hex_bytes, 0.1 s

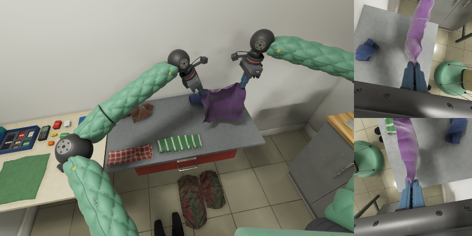R 271 568 682, -17 98 -4, -16 1 99, 2. L 79 571 651, 49 87 8, 17 0 -99, 2. Base. Camera 1645, -6 75 65, 100 7 0

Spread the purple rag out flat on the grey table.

800800800800800800FFF800800800800800800FF6800800800
